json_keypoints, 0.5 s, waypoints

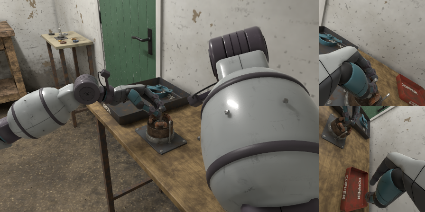R 682 -229 209, 42 -28 -86, 55 83 0, 10, tips 21 36 153, 23 79 155, 9 55 93. L 651 86 108, 39 -78 -49, -89 -45 0, 2, tips 21 -44 153, 34 -68 155, 8 -66 153. Camera 194 -507 532, 54 69 -48, 79 -61 1
{"right": {"points": [632.6, -195.1, 312.4, 674.0, -241.6, 208.7, 690.9, -216.3, 208.6], "thumb": [21.4, 36.3, 153.1], "index": [23.2, 79.4, 155.1], "middle": [8.6, 54.7, 93.1]}, "left": {"points": [604.1, 179.3, 166.4, 641.2, 80.9, 107.6, 661.2, 91.0, 107.6], "thumb": [21.1, -44.2, 152.7], "index": [33.5, -67.8, 155.1], "middle": [8.3, -66.1, 153.5]}}

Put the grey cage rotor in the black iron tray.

{"right": {"points": [632.6, -195.1, 312.4, 674.0, -241.6, 208.7, 691.0, -216.2, 208.5], "thumb": [21.4, 36.1, 153.1], "index": [22.9, 79.6, 155.0], "middle": [8.5, 54.3, 93.5]}, "left": {"points": [603.6, 178.4, 219.0, 641.8, 80.5, 160.2, 659.7, 89.5, 160.2], "thumb": [23.4, -62.5, 146.8], "index": [31.4, -56.9, 151.1], "middle": [7.9, -59.4, 150.4]}}
